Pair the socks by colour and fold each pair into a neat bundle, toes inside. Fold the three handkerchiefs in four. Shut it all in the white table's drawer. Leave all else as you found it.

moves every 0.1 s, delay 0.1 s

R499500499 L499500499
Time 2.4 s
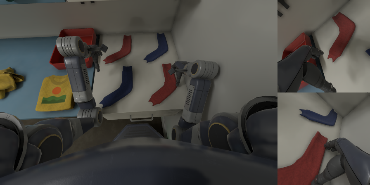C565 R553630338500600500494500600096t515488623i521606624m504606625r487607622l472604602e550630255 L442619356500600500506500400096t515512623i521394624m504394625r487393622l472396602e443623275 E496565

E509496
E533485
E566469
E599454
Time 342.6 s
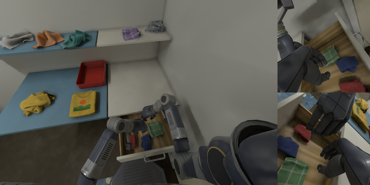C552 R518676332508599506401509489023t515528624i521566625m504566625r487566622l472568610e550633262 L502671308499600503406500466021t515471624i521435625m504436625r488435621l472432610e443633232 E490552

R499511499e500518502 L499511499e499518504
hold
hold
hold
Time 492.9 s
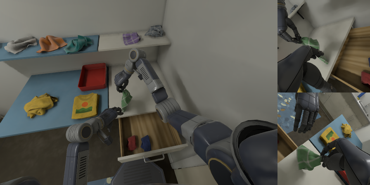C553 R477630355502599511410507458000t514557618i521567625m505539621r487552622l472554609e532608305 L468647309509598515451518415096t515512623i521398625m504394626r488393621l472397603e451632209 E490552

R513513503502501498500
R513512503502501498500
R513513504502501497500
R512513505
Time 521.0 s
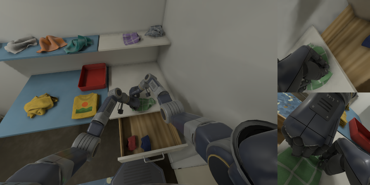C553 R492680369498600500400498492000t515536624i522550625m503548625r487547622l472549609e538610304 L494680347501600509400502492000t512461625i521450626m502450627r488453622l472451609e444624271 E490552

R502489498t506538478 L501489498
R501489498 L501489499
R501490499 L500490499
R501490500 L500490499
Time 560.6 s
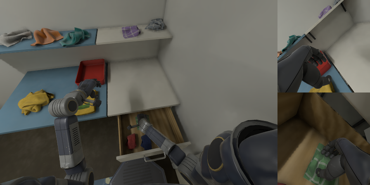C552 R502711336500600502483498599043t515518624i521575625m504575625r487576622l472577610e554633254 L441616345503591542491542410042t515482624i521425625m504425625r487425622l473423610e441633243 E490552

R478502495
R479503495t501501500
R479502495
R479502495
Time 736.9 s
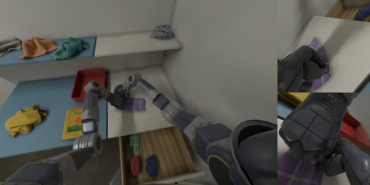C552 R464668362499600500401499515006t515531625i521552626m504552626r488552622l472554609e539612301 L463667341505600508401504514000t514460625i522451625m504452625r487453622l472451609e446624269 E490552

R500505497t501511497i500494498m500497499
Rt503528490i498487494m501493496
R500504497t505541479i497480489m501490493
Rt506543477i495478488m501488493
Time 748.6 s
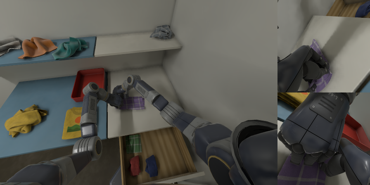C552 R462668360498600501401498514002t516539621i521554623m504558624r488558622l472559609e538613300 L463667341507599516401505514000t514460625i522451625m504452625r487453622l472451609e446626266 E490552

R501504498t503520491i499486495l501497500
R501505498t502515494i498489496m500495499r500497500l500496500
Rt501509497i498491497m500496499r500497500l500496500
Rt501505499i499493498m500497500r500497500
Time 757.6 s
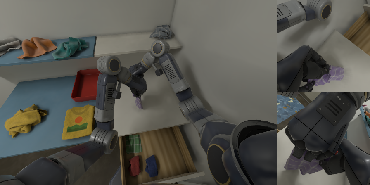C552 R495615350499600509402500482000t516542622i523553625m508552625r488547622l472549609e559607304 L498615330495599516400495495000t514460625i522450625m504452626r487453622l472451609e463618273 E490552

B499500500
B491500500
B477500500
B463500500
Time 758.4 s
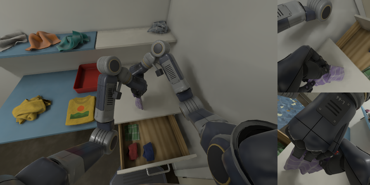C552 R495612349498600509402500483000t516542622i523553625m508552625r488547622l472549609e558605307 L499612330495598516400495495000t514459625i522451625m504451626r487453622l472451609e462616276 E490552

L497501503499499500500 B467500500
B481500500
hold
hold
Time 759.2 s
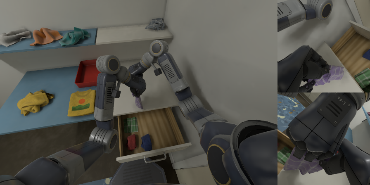C552 R495612354499600508401500483000t516542622i523553625m508552625r488547622l472549609e558605308 L498612334494599515400495494000t514459625i522451625m504451626r487453622l472451609e463615278 E490552

hold
R499501500
hold
hold
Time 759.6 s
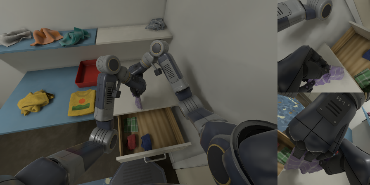C552 R495612354498600508401500483000t516542622i523553625m508552625r488547622l472549609e558605309 L498612335494599516400495495000t514459625i522451625m504451626r487453622l472451609e462615278 E490552

hold
hold
hold
hold
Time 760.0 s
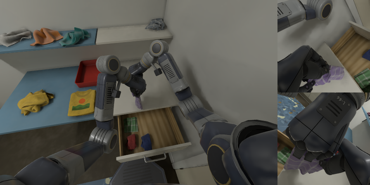C552 R495612354498600508401500483000t516542622i523553625m508552625r488547622l472549609e558605309 L498612335494599516400495495000t514459625i522451625m504451626r487453622l472451609e462615278 E490552

hold
hold
R503500493 L503500493
R507500487 L507500487
R510501482 L510501482
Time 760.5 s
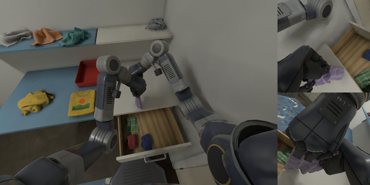C552 R495612354498600509401500483000t516542622i523553625m508552625r488547622l472549609e559605308 L498612334494599516400495494000t514459625i522451625m504451626r487453622l472451609e463616278 E490552

R512501479 L512501479
R514502477 L514501477501500500500
R514503477e516511485 L515501477
R513504478e521507486 L514502478
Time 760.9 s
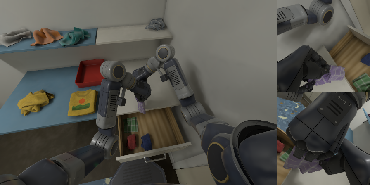C552 R501613345498600509401500483000t516542622i523553625m508552625r488547622l472549609e562611303 L504613325494598516400495495000t514459625i522451625m504451626r487453622l472451609e464619273 E490552

R513504480e521505486 L513502480
R512505483e520504486 L512502483500501500500
R511506485e520503486 L511503485
R510509487e518504485 L510507487
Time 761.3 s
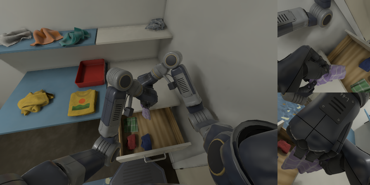C552 R507615336498600509401500483000t516542622i523553625m508552625r488547622l472549609e570613297 L511613317494598517400495495000t514459625i522451625m504451626r487453622l472451609e465621269 E490552

R510513488e513508482 L510510488
R509518489 L509516489
R509522490 L509521490
R508525491 L508526491501500500500
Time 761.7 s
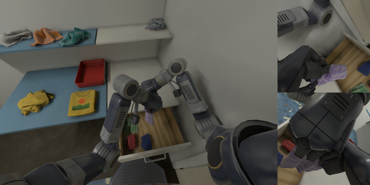C552 R512619332498600509401500483000t516542622i523553625m508552625r488547622l472549609e575617290 L515617313494598517400495495000t514459625i522451625m504451626r487453622l472451609e465623264 E490552

R507527493 L507528493
R506527495 L506527495
R505525497 L505525497500500499500
R504525499500500499500 L504525498
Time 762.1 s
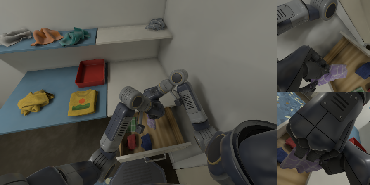C552 R516632329498600509401500483000t516542622i523553625m508552625r488547622l472549609e573623279 L519629309494598517400494495000t514459625i522451625m504451626r487453622l472451609e461627257 E490552

R503525500 L503525499500500499500
R503523499500500499500 L502523499
R502520499 L501521499501500499500
R501517499501500499500 L501517499
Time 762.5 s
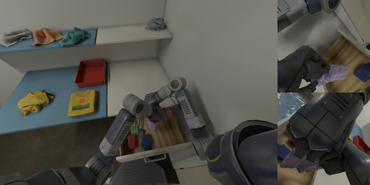C552 R518643328499600508401501483000t516542622i523553625m508552625r488547622l472549609e571626272 L521640309495598517400495495000t514459625i522451625m504451626r487453622l472451609e457630252 E490552

R500513499 L500513499500500499500
R500507499 L500507499
hold
L499500499
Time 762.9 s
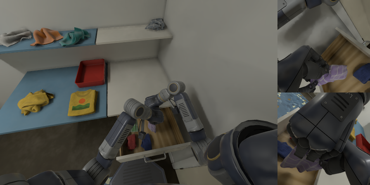C552 R518649329500600509401502483000t516542622i523553625m508552625r488547622l472549609e569628268 L522646309496598517400496495000t514459625i522451625m504451626r487453622l472451609e456631249 E490552

hold
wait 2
R499500500
hold
R499500500
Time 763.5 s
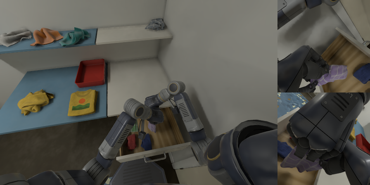C552 R518649329500600509401502483000t516542622i523553625m508552625r488547622l472549609e569628269 L522646309496598517400497495000t514459625i522451625m504451626r487453622l472451609e456631249 E490552

hold
hold
R499504499 L500504499
R500508499 L500508499
R501511499 L500512498
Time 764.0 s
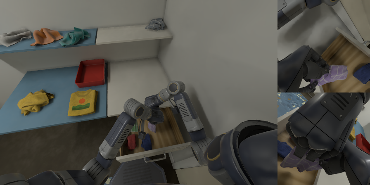C552 R518649329500600509401502483000t516542622i523553625m508552625r488547622l472549609e569628268 L522646309496598517400497495000t514459625i522451625m504451626r487453622l472451609e455631249 E490552

R501513499 L501514499
R503515499 L503515499
R504516499e501501493 L504515499
R504515500 L505515500
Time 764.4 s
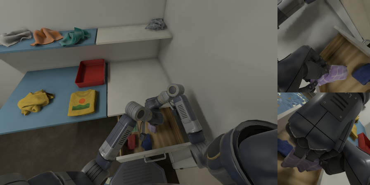C552 R519655329500600509401501483000t516542622i523553625m508552625r488547622l472549609e568629266 L523652309496598517400496495000t514459625i522451625m504451626r487453622l472451609e454631248 E490552

R505514500 L505515500
R506514500500500499500 L506513500501500499500
R507513500501500498500 L507512500501500498500
R508512501501500497500 L509512500500500497500
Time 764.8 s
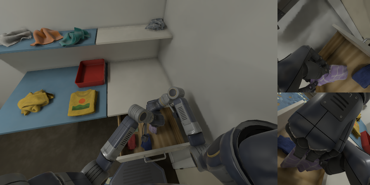C552 R522661329500600509401502483000t516542622i523553625m508552625r488547622l472549609e567630263 L525658310496598517400497495000t514459625i522451625m504451626r487453622l472451609e454631247 E490552

R510511501500500497500 L511512501500500497500
R511511501500500497500 L512511502500500497500
R511511501 L511511501
R510511501501499498500 L510511501501500498500
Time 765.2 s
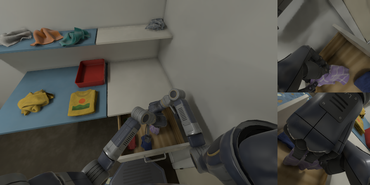C552 R526666330504599509402505483000t516542622i523553625m508552625r488547622l472549609e567630262 L530663311499599517400500495000t514459625i522451625m504451626r487453622l472451609e455631247 E490552

R510511501501500497500 L510511501501500497500
R510511501501500497500 L511512501501500496500
R510511501501500497500 L510512501500500497500
R510512501500500497500 L510512501500500497500
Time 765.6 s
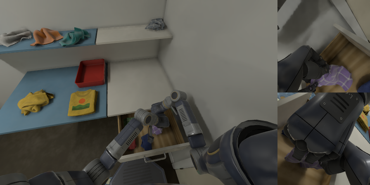C552 R532672331508599510402510483000t516542622i523553625m508552625r488547622l472549609e567630261 L536669312504598518400505495000t514459625i522451625m504452626r487453622l472451609e456631248 E490552

R510511501500500497500 L510511501501500497500
R509510501501500497500 L509510501501500497500
R508509500501500498500 L508509500
R506508500 L506508500500500498500
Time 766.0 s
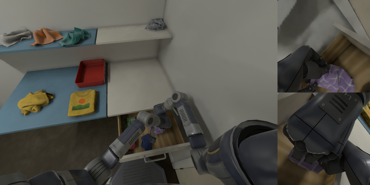C552 R536676332512599511402514483000t516542622i523553625m508552625r488547622l472549609e567630260 L540673312507598518400508495000t514459625i522451625m504452626r487453622l472451609e457630249 E490552

R505506500500500499500 L505506500
L502503500
hold
hold
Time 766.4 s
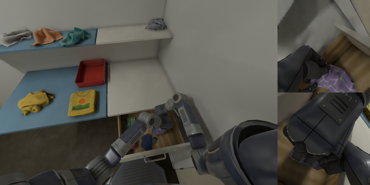C552 R539679332513598511403515483000t516542622i523553625m508552625r488547622l472549609e567630260 L543677313509598518401510495000t514459625i522451625m504452626r487453622l472451609e458630250 E490552

R499500499
hold
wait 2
R499496499 L498496499
R498491499 L497492498
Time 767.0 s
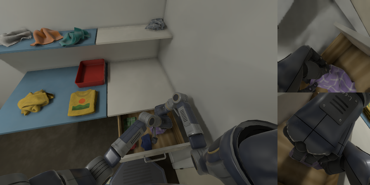C552 R539679332513598511403515483000t516542622i523553625m508552625r488547622l472549609e567630260 L543677313509598518401510495000t514459625i522451625m504452626r487453622l472451609e458630250 E490552

R496488498500500501500 L496488498500500501500
R495486498500500502500 L495486498500500502500
R494484498500500502500 L493484498500500503500
R492483498499500502500 L491484498500500503500e505499500
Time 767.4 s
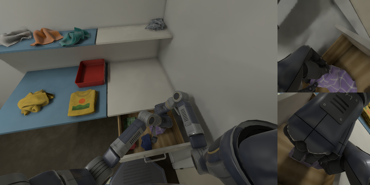C552 R538674332512599511402514483000t516542622i523553625m508552625r488547622l472549609e568630260 L542672313508598518400509495000t514459625i522451625m504452626r487453622l472451609e458630250 E490552

R491483498499500503500 L491484498500500502500
R491484497 L491485496500500502500
R490485497500500502500 L489486497500500502500
R489486497500500502500 L488486497499500502500
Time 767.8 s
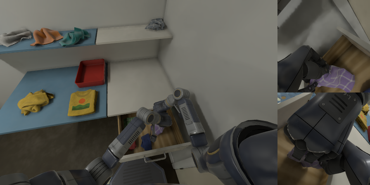C552 R534667331509599510402510483000t516542622i523553625m508552625r488547622l472549609e568630262 L538664312504598518400505495000t514459625i522451625m504452626r487453622l472451609e458630249 E490552

R488486497500500502500 L487486497499500502500
R487485497499500502500 L486486497500500502500
R485486497499500502500 L485487497500500502500
R484488497500500502500 L484488496500500502500
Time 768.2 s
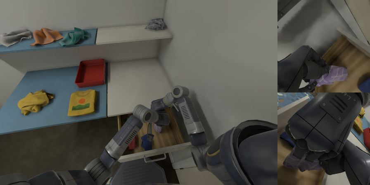C552 R529660330505599510402507483000t516542622i523553625m508552625r488547622l472549609e568629264 L533658311501598517400502495000t514459625i522451625m504451626r487453622l472451609e457631249 E490552

R484492496500500502500e502499502 L483492496500500503500
R483495496500500502500 L483496496
R483498496500500502500 L483499496500500502500
R482501496500500502500 L483500496500500502500
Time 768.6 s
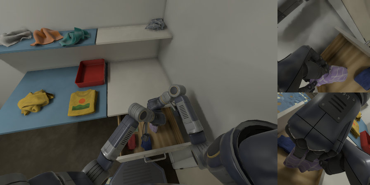C552 R523656329503600509402504483000t516542622i523553625m508552625r488547622l472549609e569629265 L526654310498598517400499495000t514459625i522451625m504451626r487453622l472451609e455631247 E490552

R483502497500500502500 L483502496500500502500
R484502497500500502500 L484503497
R487503497 L487503498500500501500
R490503497500500501500 L490503498
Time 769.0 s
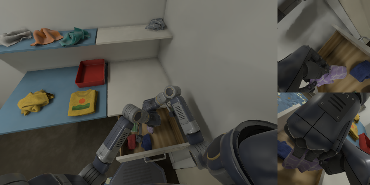C552 R515657328499600509401501483000t516542622i523553625m508552625r488547622l472549609e567629265 L518655309495598518400496495000t514459625i522451625m504451626r487453622l472451609e452632244 E490552

R494501498 L494502498500500501500
R497500499
hold
hold
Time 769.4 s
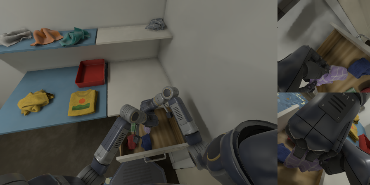C552 R512657328499600509401500483000t516542622i523553625m508552625r488547622l472549609e566630265 L516656308494598517400495495000t514459625i522451625m504451626r487453622l472451609e451632243 E490552

hold
hold
hold
hold
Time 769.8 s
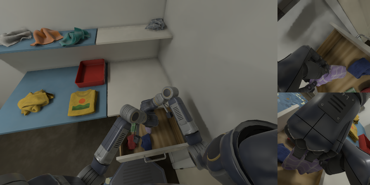C552 R512657328498600509401500483000t516542622i523553625m508552625r488547622l472549609e566630265 L516656308494598517400495495000t514459625i522451625m504451626r487453622l472451609e451632243 E490552

hold
hold
hold
hold
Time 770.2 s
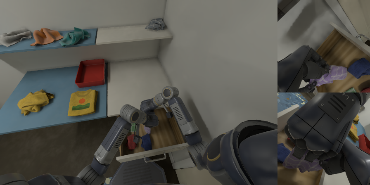C552 R512657328498600509401500483000t516542622i523553625m508552625r488547622l472549609e566630265 L516656308494598517400495495000t514459625i522451625m504451626r487453622l472451609e451632243 E490552

hold
hold
hold
hold
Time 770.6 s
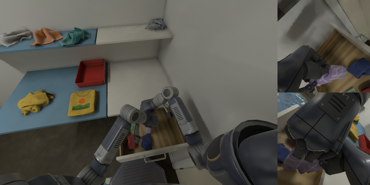C552 R512657328498600509401500483000t516542622i523553625m508552625r488547622l472549609e566630265 L516656308494598517400495495000t514459625i522451625m504451626r487453622l472451609e451632243 E490552

Re492502498
Re486504496
Re485504496
Re487503497
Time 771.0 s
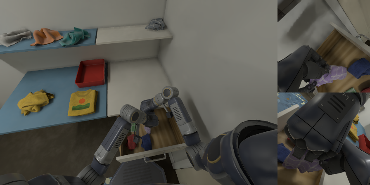C552 R512657328498600509401500483000t516542622i523553625m508552625r488547622l472549609e563631264 L516656308494598517400495495000t514459625i522451625m504451626r487453622l472451609e451632243 E490552

Re488502498
Re489501498
hold
hold
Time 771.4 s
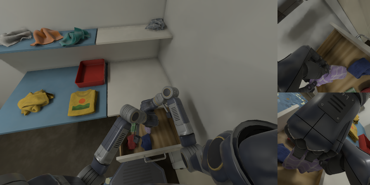C552 R512657328498600509401500483000t516542622i523553625m508552625r488547622l472549609e557632263 L516656308494598517400495495000t514459625i522451625m504451626r487453622l472451609e451632243 E490552

hold
hold
R499495499500500499500 L498495499500500499500
R498489499500500498500 L497489499500500498500
R497484499 L497484499500500498500
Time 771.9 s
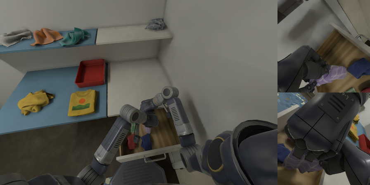C552 R512657328499600509401500483000t516542622i523553625m508552625r488547622l472549609e557632263 L516655308494598517400495495000t514459625i522451625m504451626r487453622l472451609e451632243 E490552

R496480499501500498500 L497480499500500498500
R496477499501500497500 L496477499500500497500
R496475499500500496500 L496475500500500497500
R496475500500500496500 L496475500500500497500
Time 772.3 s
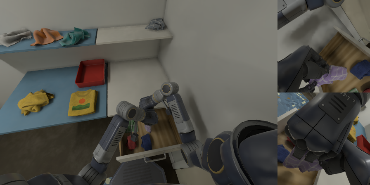C552 R511649328502600510401503483000t516542622i523553625m508552625r488547622l472549609e558630268 L515648308497598517400498495000t514459625i522451625m504451626r487453622l472451609e452632245 E490552

R496475500501499497500 L496475500501500496500
R495475500501500497500 L495475500501500497500
R495474500500500497500 L495475500500500497500
R495473500500500498500 L496473501
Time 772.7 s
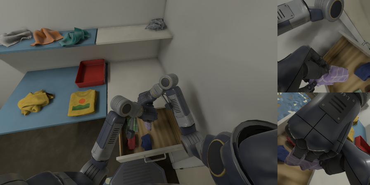C552 R510637328508599511402510483000t516542622i523553625m508552625r488547622l472549609e560627278 L513635309503598518400504495000t514459625i522451625m504451626r487453622l472451609e454631249 E490552

R496471501e511486525 L495471501500500499500
R496469502500501499500e518480529 L494469501500501499500
R495469503e519476530 L495469502
R494471503500500499500e516476527 L495471504500500499500
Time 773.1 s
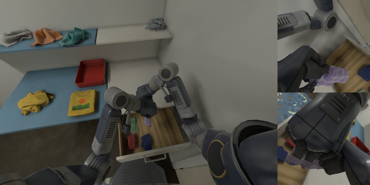C552 R508623329510599511402512484000t516542622i523553625m508552625r488547622l472549609e564620290 L512622310506598518400507496000t514459625i522451625m504451626r487453622l472452609e458628256 E490552

R495475504500500499500e513477524 L494474504500500498500
R496480505500501499500e512479519 L495480505
R496485507e512480515 L496485507500501499500
R497491510e513482511 L497491510
